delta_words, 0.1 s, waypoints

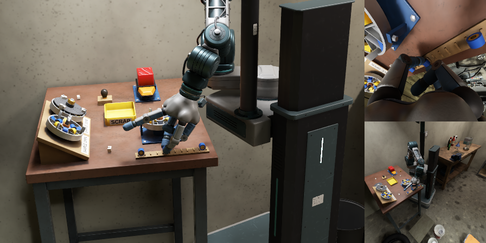R -66 687 1415, -42 91 -8, 17 0 -99, 9, tips 0 -14 158, -23 0 99, 0 14 158, -126 0 136. Base. Camera 714, -1 40 92, 100 3 0

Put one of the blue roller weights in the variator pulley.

R up 8 close 9t500506497i500500501m500491496r501500500 B500500500
